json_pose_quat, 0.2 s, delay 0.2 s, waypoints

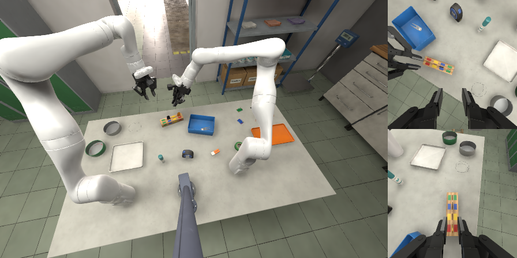R 506 -42 192, -8 54 -84, 99 16 1, 19. L 504 92 289, -15 -8 -99, -49 87 0, 36. Camera -94 -17 811, 51 -13 -85, -24 -97 0
{"right": {"position": [0.506, -0.042, 0.192], "rotation": [0.215, -0.619, -0.732, -0.187], "gripper": 0.019}, "left": {"position": [0.504, 0.092, 0.289], "rotation": [0.082, 0.251, -0.964, 0.019], "gripper": 0.036}}

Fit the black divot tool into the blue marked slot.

{"right": {"position": [0.507, -0.044, 0.195], "rotation": [0.215, -0.622, -0.730, -0.186]}}
